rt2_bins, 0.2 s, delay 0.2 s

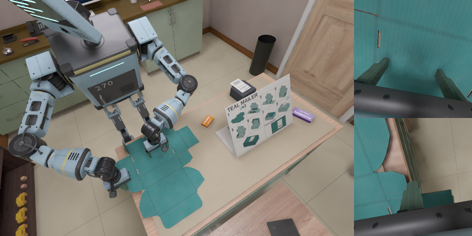R 560 -189 38, 16 4 -99, -4 -100 -4, 0. L 461 45 23, 0 0 -100, -2 -100 0, 99. Base. Camera 948 -18 917, -56 24 -79, 50 86 -10

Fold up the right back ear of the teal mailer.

0 128 132 134 154 125 128 254 128 128 128 128 128 128 23 128 128 128
